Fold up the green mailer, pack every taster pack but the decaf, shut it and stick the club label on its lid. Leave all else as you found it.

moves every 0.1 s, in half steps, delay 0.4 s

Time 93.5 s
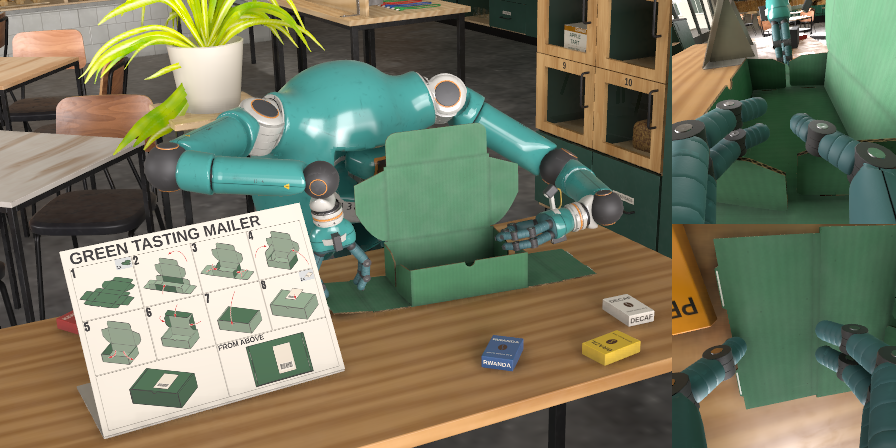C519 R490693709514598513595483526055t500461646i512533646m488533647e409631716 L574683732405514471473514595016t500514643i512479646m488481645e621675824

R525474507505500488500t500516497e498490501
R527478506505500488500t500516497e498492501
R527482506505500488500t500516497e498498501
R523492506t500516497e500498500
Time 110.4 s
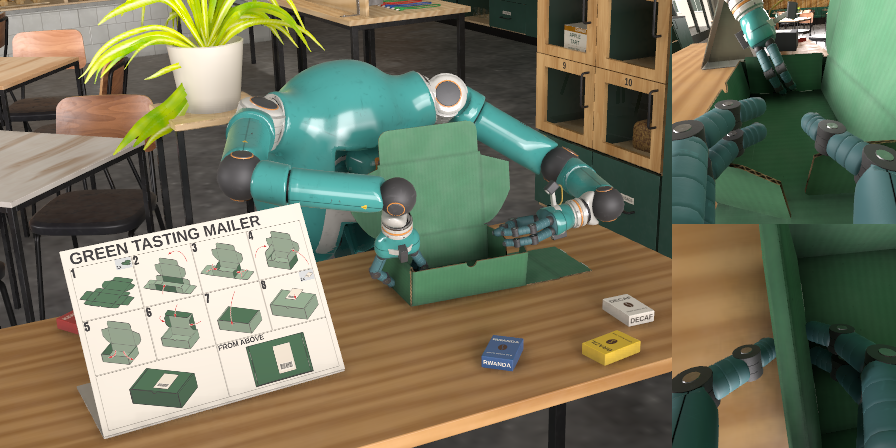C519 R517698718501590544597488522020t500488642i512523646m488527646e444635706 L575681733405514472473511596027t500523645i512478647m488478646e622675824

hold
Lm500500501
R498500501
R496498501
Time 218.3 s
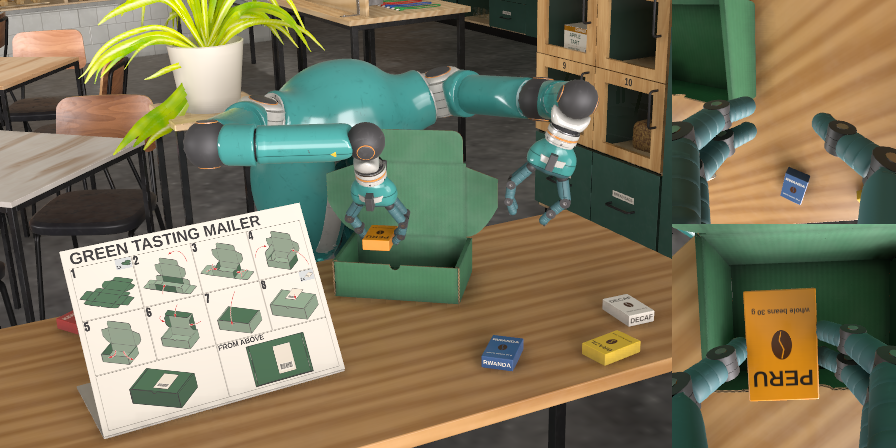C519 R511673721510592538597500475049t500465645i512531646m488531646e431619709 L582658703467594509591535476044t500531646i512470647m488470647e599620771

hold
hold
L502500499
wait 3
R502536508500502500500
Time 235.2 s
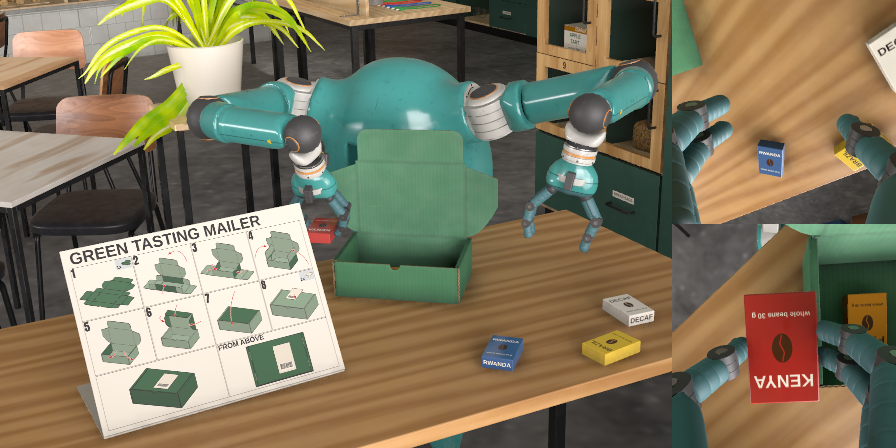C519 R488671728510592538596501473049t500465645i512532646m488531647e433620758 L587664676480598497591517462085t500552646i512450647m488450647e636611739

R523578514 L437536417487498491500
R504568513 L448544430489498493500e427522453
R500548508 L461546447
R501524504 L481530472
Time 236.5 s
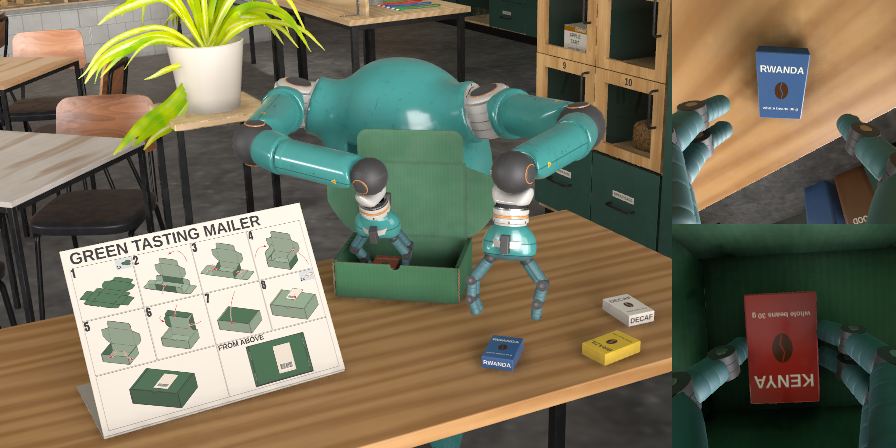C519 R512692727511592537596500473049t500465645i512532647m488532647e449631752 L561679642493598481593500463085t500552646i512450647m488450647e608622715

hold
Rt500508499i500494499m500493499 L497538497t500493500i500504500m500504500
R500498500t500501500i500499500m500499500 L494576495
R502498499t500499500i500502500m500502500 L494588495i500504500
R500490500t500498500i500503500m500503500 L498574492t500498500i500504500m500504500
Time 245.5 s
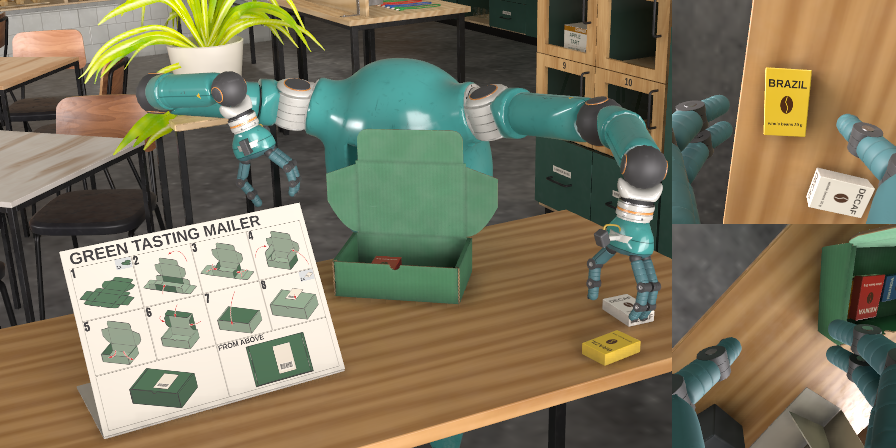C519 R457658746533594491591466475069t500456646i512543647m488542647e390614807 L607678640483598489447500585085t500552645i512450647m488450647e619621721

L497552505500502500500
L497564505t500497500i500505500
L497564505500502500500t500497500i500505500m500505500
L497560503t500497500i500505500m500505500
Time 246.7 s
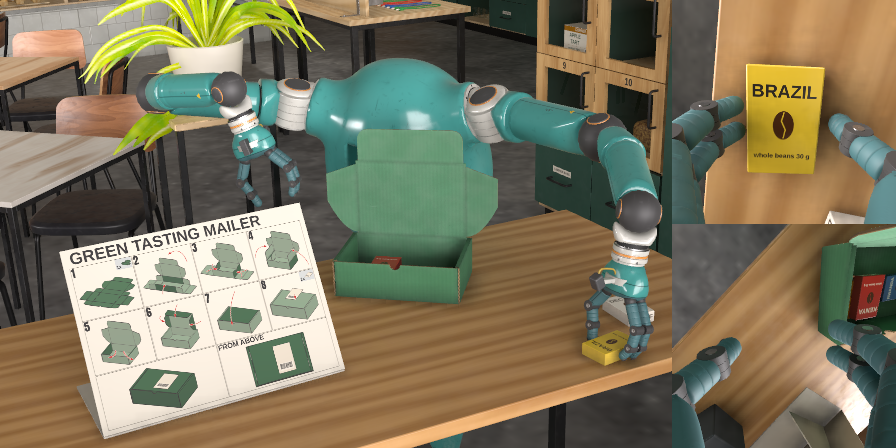C519 R457658746533594491591466475069t500456646i512543647m488542647e390614807 L607698641483598489448500585064t500543645i512462647m488462647e620629721

Lt500495500i500505500m500505500
Lt500500501i500501500m500501500
Lt500494499i500504499m500504499
Lt500488498i500508498m500509498
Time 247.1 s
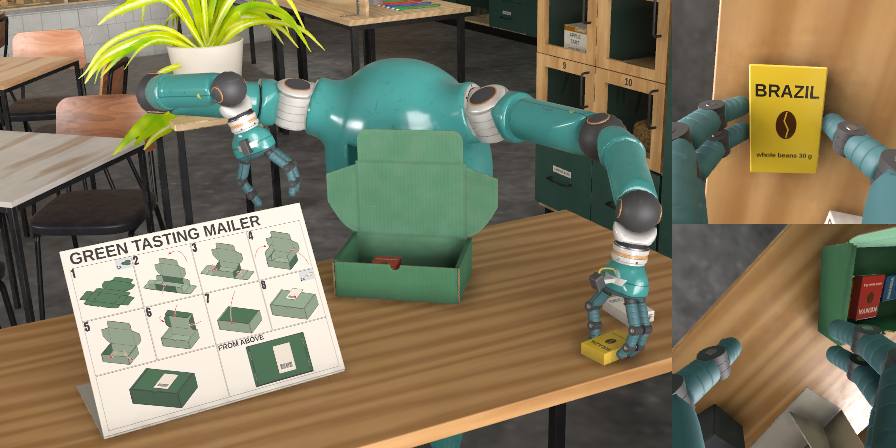C519 R457658746533594491591466475069t500456646i512543647m488542647e390614807 L607698641483598489448500586053t500538645i512468647m488468647e620629721

Lt500483496i500512497m500512497
L500494500
L500460500t500483496i500513497m500513497
L500420500t500484497i500513498
L493394506500502500500
Re500500500 L483394520500506500500e513448515
L461416545500514500500e531450528
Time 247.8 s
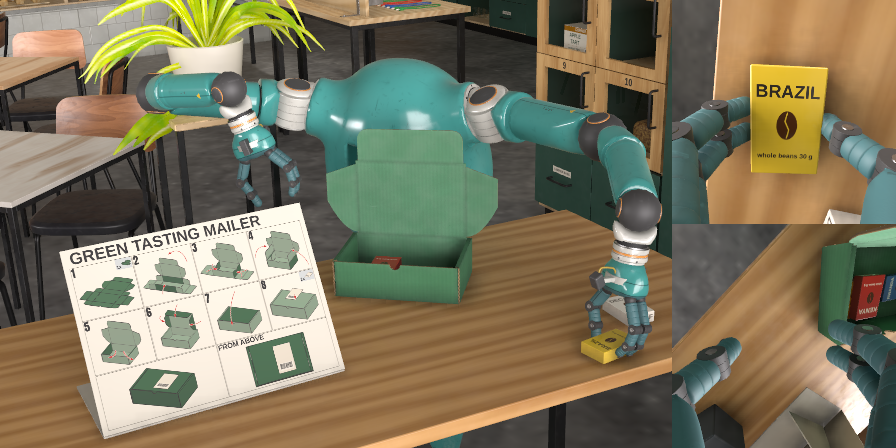C519 R457658746533594491591466475069t500456646i512543647m488542647e390614807 L607694641483598489448500586049t500535645i512469646m488469646e620628722

L441444568502520499500e542460542
L427474585502524501500
L419492593501526502500
L417504598502528501500
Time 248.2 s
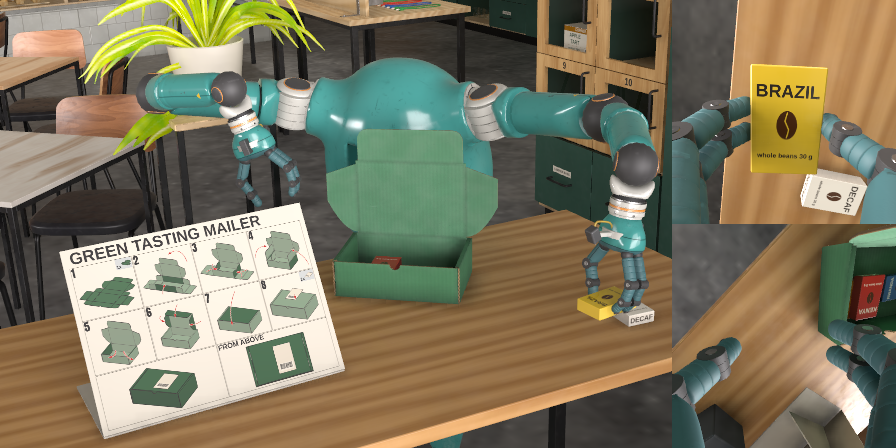C519 R457658746533594491591466475069t500456646i512543647m488542647e390614807 L602673645482598490453501588049t500535645i512469647m488469646e624617726

L417506598502530501500
L416506594502528501500
L416506594502528501500
L416504596501528502500
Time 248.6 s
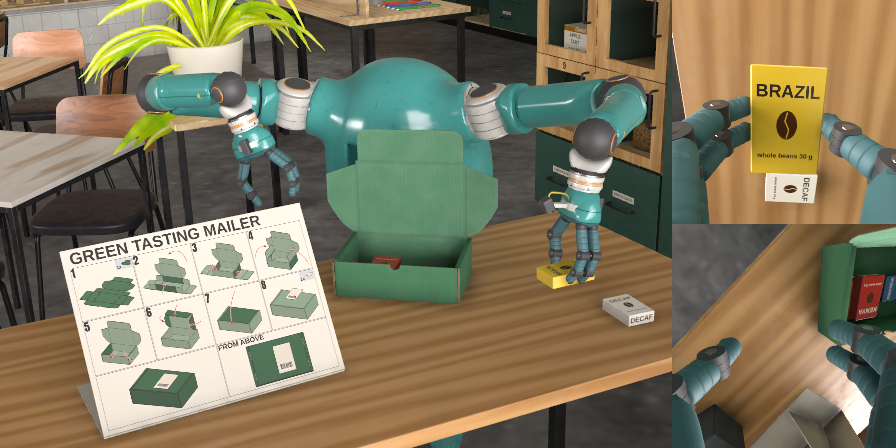C519 R457658746533594491591466475069t500456646i512543647m488542647e390615807 L586670665481598493470501595049t500535645i512469647m488469646e633613735

L416504596501528502500
L416504596502528501500e486492488
L414506597502530501500e479498477
L416504594502528501500e472502471
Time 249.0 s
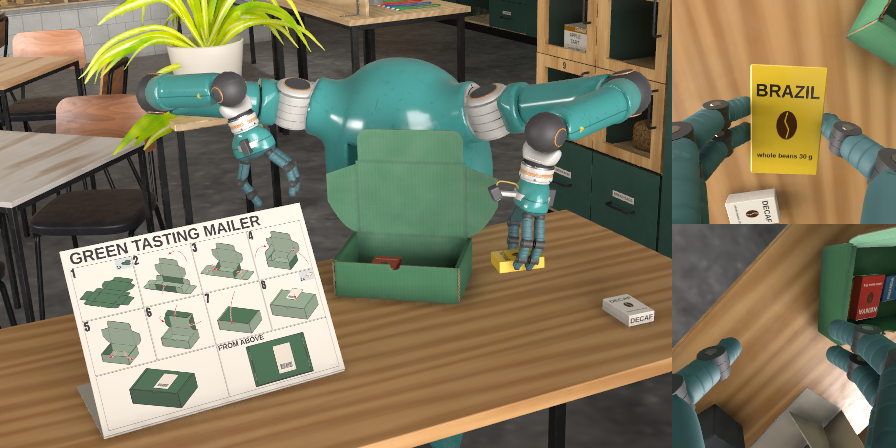C519 R457658746533594491591466475069t500456646i512543647m488542647e390615807 L568671685480598497490501600049t500535645i512469647m488469646e635611738

L419508593502528499500
L425520583500526500500
L439538567501520502500
L464562540502512501500
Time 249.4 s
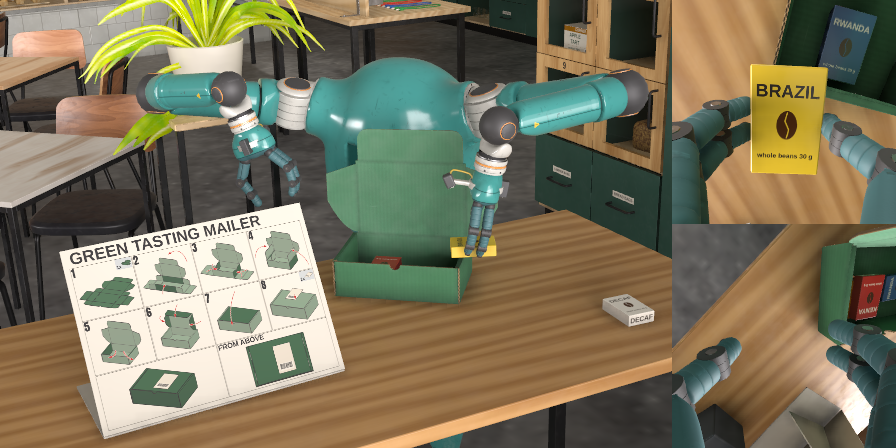C519 R457658746533594491591466475069t500456646i512543647m488542647e390615807 L550672706480598502511500599049t500535645i512469647m488469646e631611734

L486578515
L499570502
L502550499
L500526500
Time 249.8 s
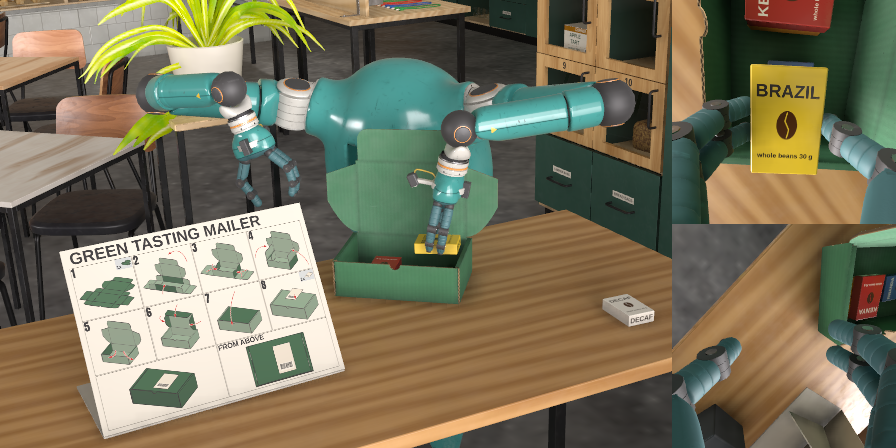C519 R457658746533594491591466475069t500456646i512543647m488542647e390615807 L537680720480598505526500597049t500535645i512469647m488469646e623615725

hold
hold
hold
R465500488t500508500i500493500m500493500 Lt500491499i500507499m500507499
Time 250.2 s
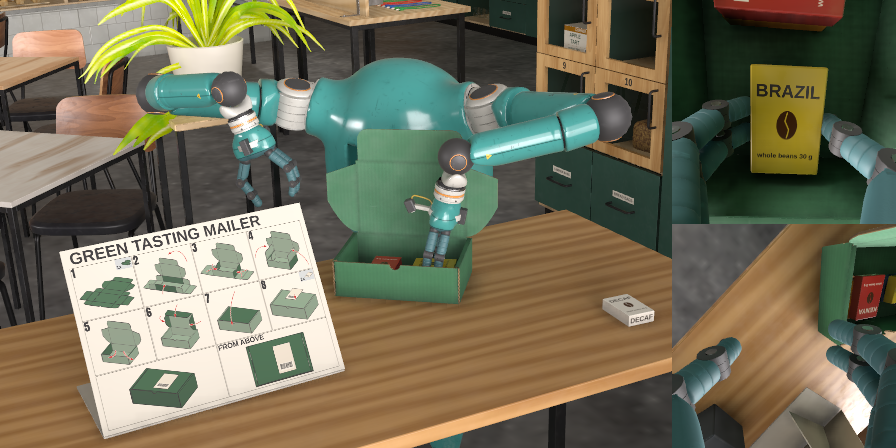C519 R457658746533594491591466475069t500456646i512543647m488542647e390615807 L537692721480598506527500596049t500535645i512469647m488469646e622620724

R437500479t500512500i500488500m500488500 L499498498t500499500i500501500m500501500
R449500484t500512500i500488500m500488500e496496516 Lt500501500i500499500m500499500
Rt500510500i500489500m500489500 L500492500t500502500i500497500m500497500
Rt500505499i500497499m500497499 L502462501t500503500i500496500m500496500
Rt500503500i500497500m500497500 L502430501500502500500t500507500i500491500m500491500
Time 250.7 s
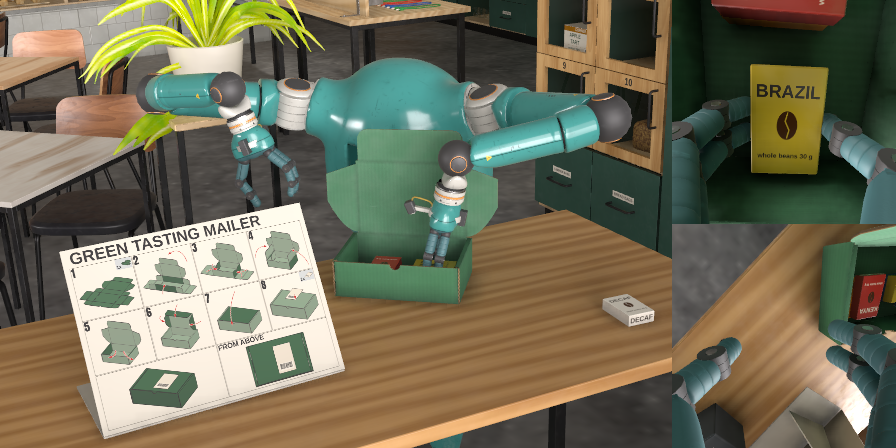C519 R452658744533594491591466475063t500460646i512540647m488540647e389615809 L537691721480598505526500596050t500536645i512469647m488469646e622620724

Rt500504499i500497499m500497499 L510412497496512501500t500507500i500491500m500491500
Rt500509498i500492499m500492499 L525414493495524504500t500503500
Rt500502500i500498500m500499500 L544436487490544507500
Rt500506499i500495499m500495499 L557464481486558510500
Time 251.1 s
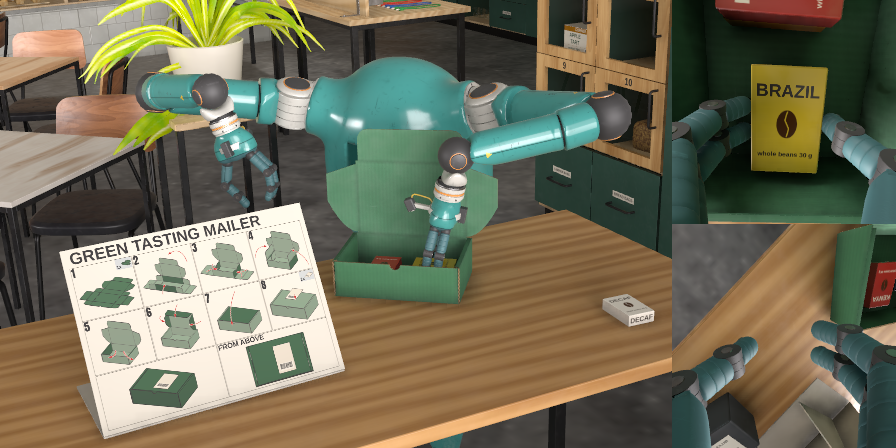C519 R448658743533594491591466475041t500471645i512529646m488529646e389614810 L537686721480598506526500596056t500539646i512466647m488466647e623616725

Rt500496502i500502501m500502501 L565476478484564509500
Rt500496501 L566478478484566509500
L564476477484568511500
L564476477484568511500
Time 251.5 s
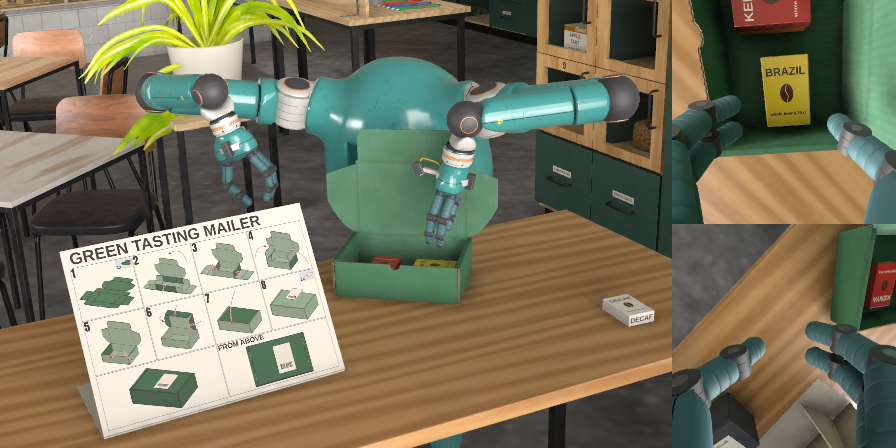C519 R448658743533594491591466475031t500477644i512524646m488525646e389614810 L544670719478597504549507587069t500544646i512458647m488458647e632611734

L564476477482566510500
L566476476482568510500
L564476477483568512500e518496540
L565478478484566511500
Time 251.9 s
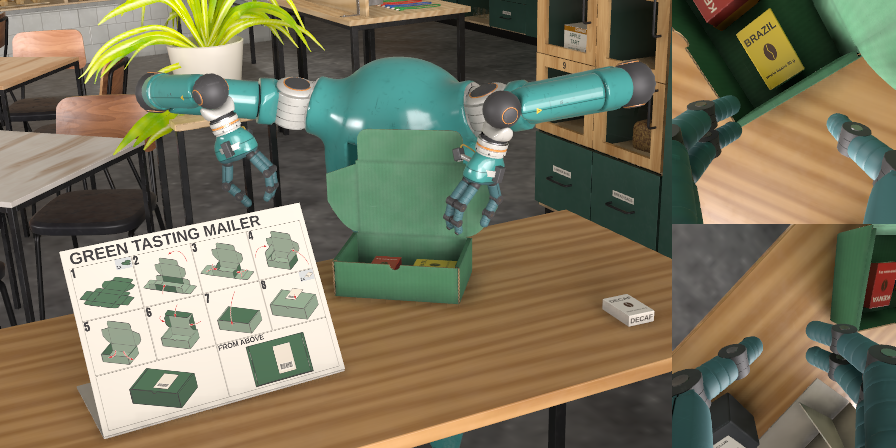C519 R448658743533594491591466475035t500473646i512526647m488526647e389614810 L558665714473596505582521553069t500544646i512458647m488458647e641607747

L557480481486558508500
L545484484487548506500
L524492491493528504500
L509496495496510501500
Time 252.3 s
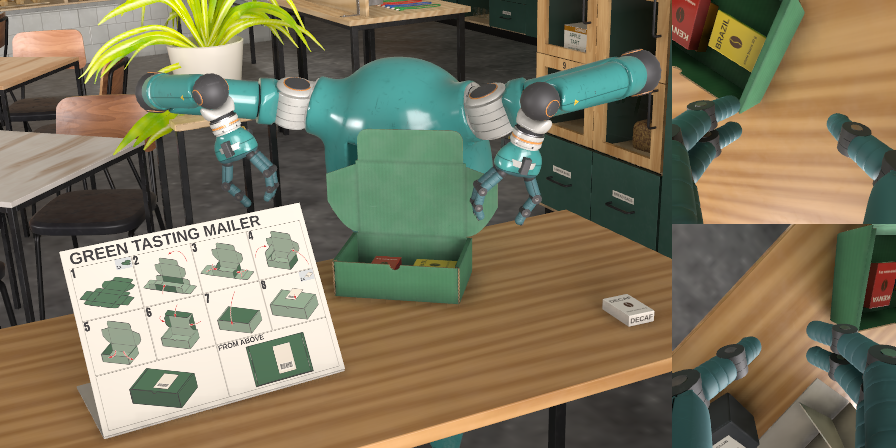C519 R448658743533594491591466475036t500473646i512526647m488526647e389615810 L572660709468595507595532505069t500544646i512458647m488458647e645605757

hold
hold
hold
B496505500
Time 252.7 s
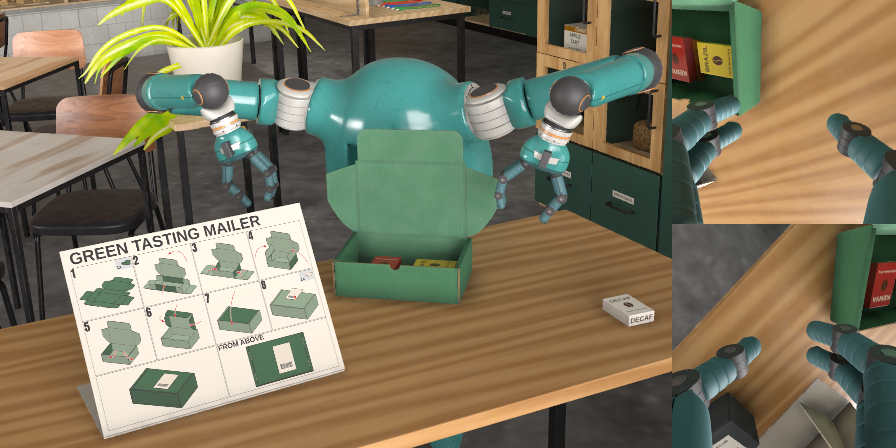C519 R448658743533594491591466475036t500473646i512526647m488526647e389615810 L580657706467594509591535476069t500544646i512458647m488458647e646605759

B491513499
B487519498
B486519498
B490513499
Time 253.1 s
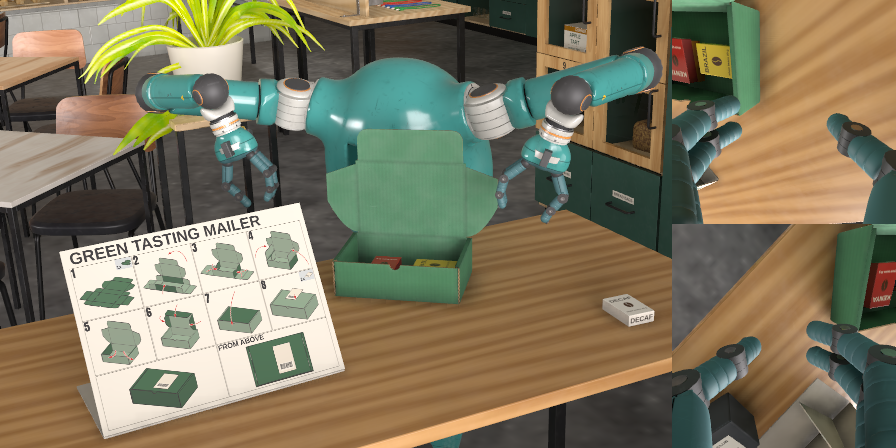C519 R448658743533594491591466475036t500473646i512526647m488526647e390615810 L580657706467594509591534475069t500544646i512458647m488458647e647605759

hold
hold
hold
hold
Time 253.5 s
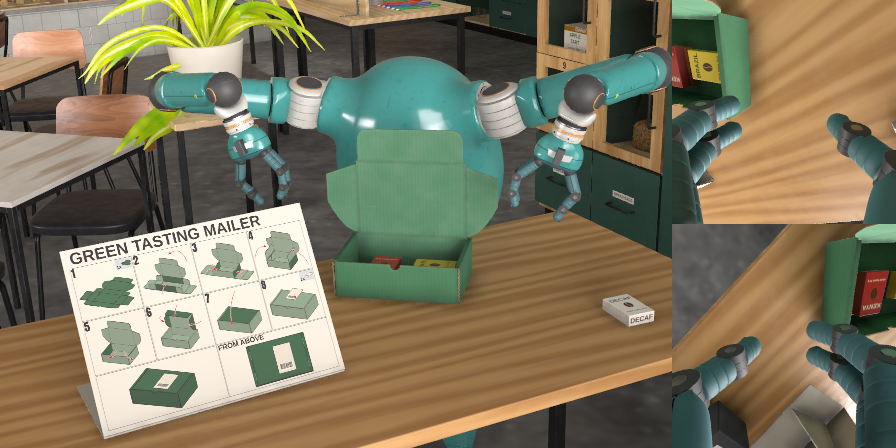C519 R457657746533594491591466475036t500473646i512526647m488526647e398615813 L589657708467594509590534475069t500544646i512458647m488458647e655605761

hold
hold
hold
R533516478512498505500 L486476508500478500500t500497500i500503500m500503500
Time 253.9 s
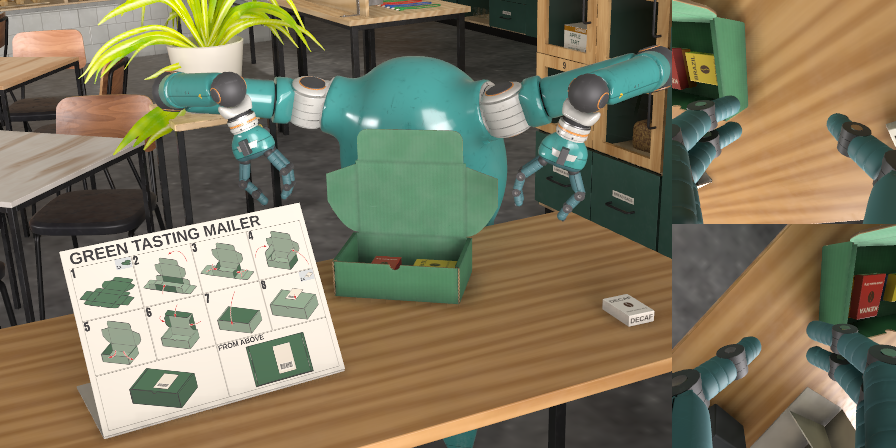C519 R457658746533594491591466475036t500473646i512526647m488526647e398615813 L588657708467594509591534475069t500544646i512458647m488458647e655605761

R568532456525498507500 L472452519500454500500t500488500i500512500m500512500
R588542444532498509500 L464440526499440498500t500488500
R592544443534496510500e582520363 L459434529501434498500t500488500i500512500m500512500
R593546447533496511500e595514373 L453428533504432499500t500497500i500502500m500502500
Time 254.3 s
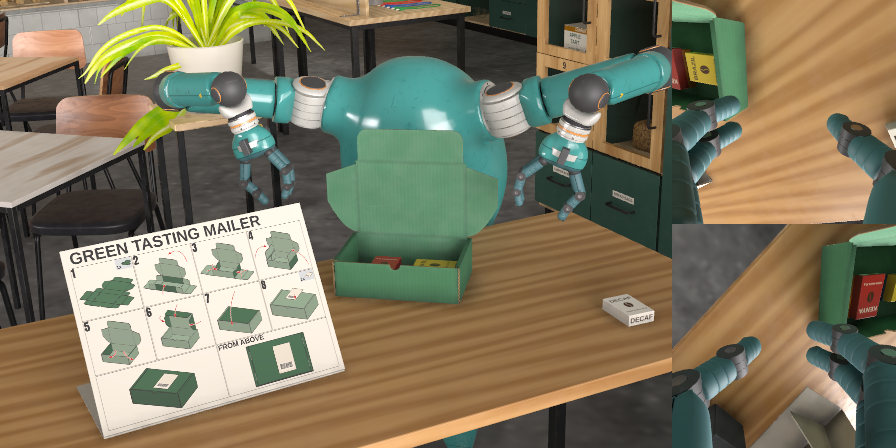C519 R457658746532594492591467474036t500473646i512526647m488526647e399616809 L588657708467594508591534477068t500544646i512458647m488458647e655605762

R589548455528498508500 L452432533507432502500t500492498i500506499m500506499
R577552477518498505500 L446440537518436505500t500498500i500502500m500501500
R560550499507500504500 L444450542528442510500t500493499i500506499m500506499
R533530505 L439456548538448514500t500500501i500502500m500502500
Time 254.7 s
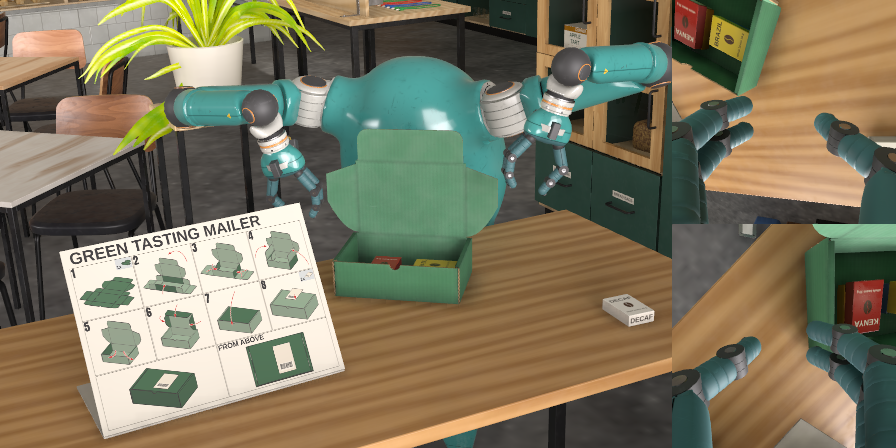C519 R476667734526595516593480471036t500473646i512526647m488526647e416620779 L580643714467594493592533518044t500531646i512470647m488470647e656603763

R511510503500500500500 L440462549543452516500t500496499i500504499m500504499
L440466549545454518500t500502500i500500501m500500501
L440468549543456518500i500499500
L438470552543456518500
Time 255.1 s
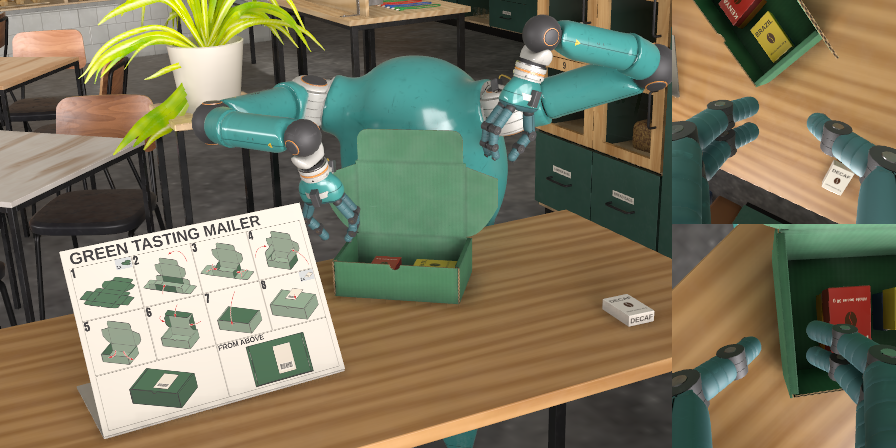C519 R491677731521594528594487469036t500473646i512526647m488526647e427625769 L568630722466594492572531562035t500526645i512474646m488473646e651603754

L440476549541460517500
L443496538529472512500
L449516524515486508500
L468518512
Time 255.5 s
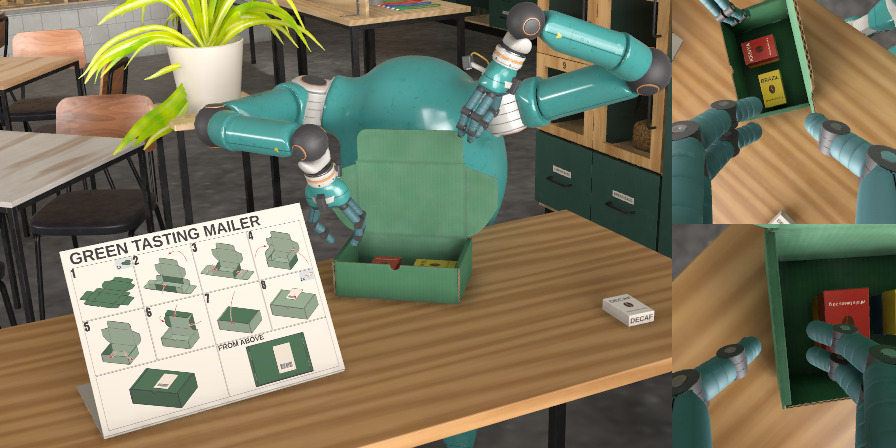C519 R491678731522594528594487469036t500473646i512526647m488526647e427625769 L555623734454588509544514589035t500526645i512474647m488474647e647603747

L489508505502498501500
hold
hold
R500522500t500504500i500495500m500495500 L489514499t500497501i500503501m500505500e497500497
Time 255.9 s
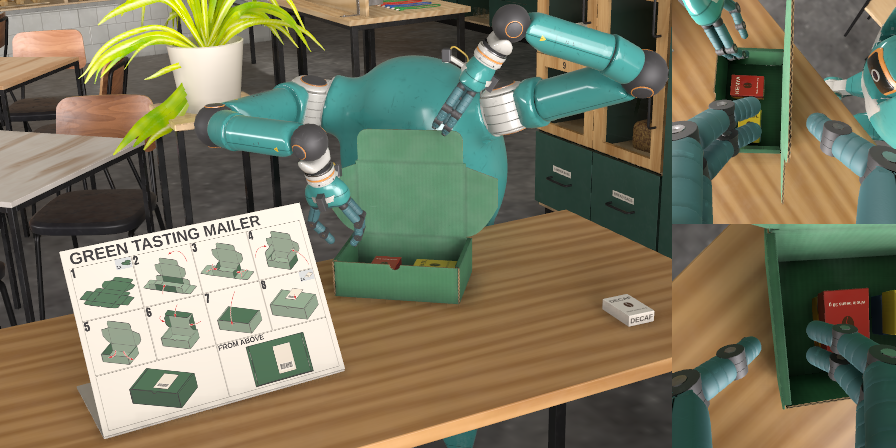C519 R491678731522594528594487469036t500473646i512526647m488526647e427625769 L543623741445582515527500596036t500527645i512474646m488474647e643604742

R498542499t500505500 L477530499502500499500t500496501i500504501m500506500e490500488
R497552497t500505500i500495500m500495500 L473536500504500499500t500496500i500505500
R499546496t500505500i500494500m500495500 L475534501t500495500i500506500m500506500
R499528498t500505500i500495500m500495500 L485522500502498499500t500494500i500506500m500506500
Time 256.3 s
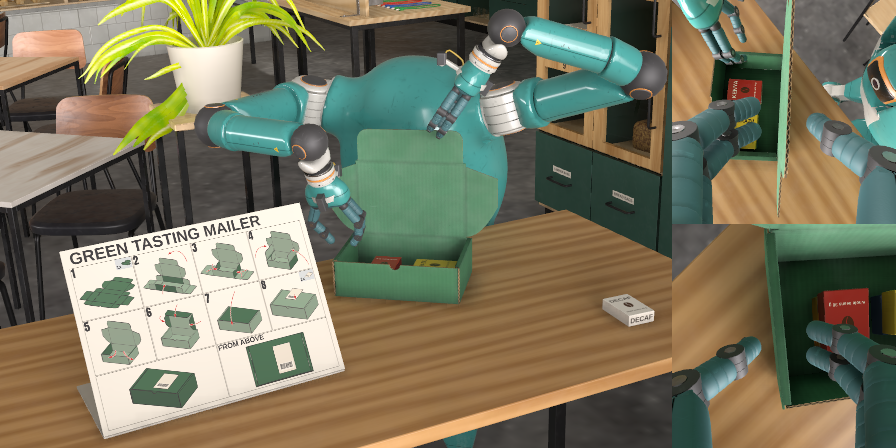C519 R491678731522594527594487469036t500473646i512526647m488526647e427626769 L542623742445582515526500596036t500527645i512474646m488474647e643604742

Rt500505500i500494500m500495500 Li500506500m500506500
R500500500t500505500i500494500m500495500 Lt500495500i500506500m500506500
Rt500505500i500494500m500495500 Lt500494500i500506500m500506500
R500500500500498500500t500505500i500494500m500495500 Li500506500m500506500
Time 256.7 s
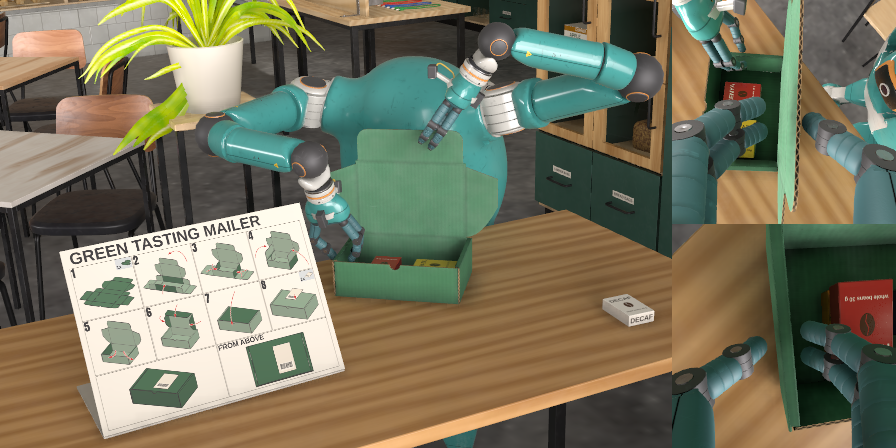C519 R491688730522594528594487469023t500479646i512519647m488520647e427631769 L537631742445582517526498596024t500522646i512479647m488481647e640605738

Rt500505500i500494500m500494500 Lt500494500i500506500m500506500
Rt500505500i500499500m500494500 Lt500494500i500506500m500506500
Rt500501500i500497499m500499500 Lt500494500i500506500m500506500
Rt500510495i500490495m500492496 Lt500494499i500506499m500504499
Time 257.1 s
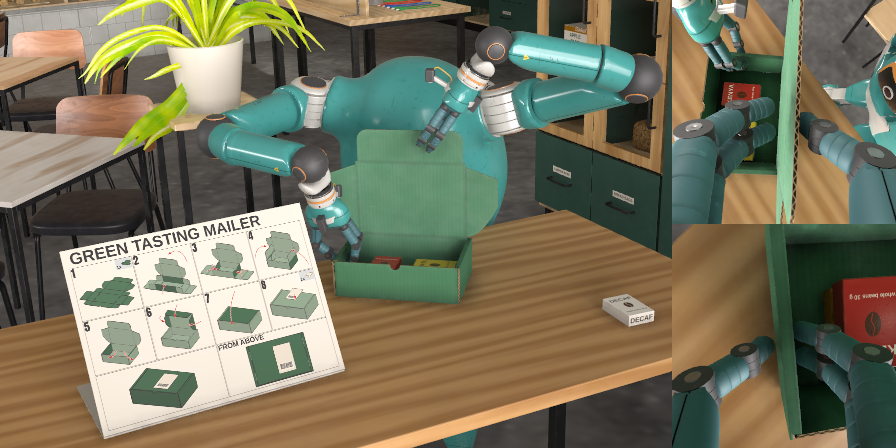C519 R491688730522594528594487469011t500485646i512513647m488514647e427631769 L537631742445582517526497597011t500515646i512486647m488488647e640605738

Rt500519490i500482492m500485492 Lt500491496i500507497m500508496
Rt500525485i500478489m500479489 Lt500482490i500513493m500515492
Rm500481490 Lt500475484i500519489m500521488
Rm500481491 Li500518490
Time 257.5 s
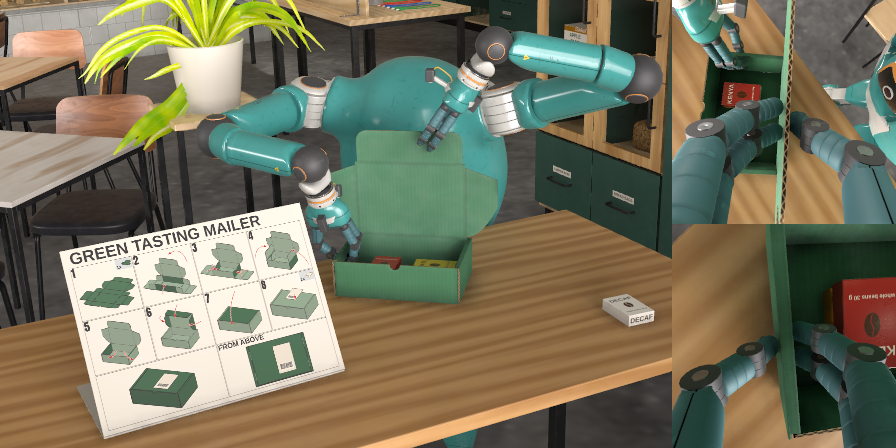C519 R491688730521594528595487470007t500487646i512512648m488512648e427631769 L537631742445582517526497597000t500510646i512493647m488493648e640605738

Rt500523487 Lt500475485i500519490m500522489
L500500500504500499500
L498498494529500493500
L497500489556500485500
L493504477571500481500
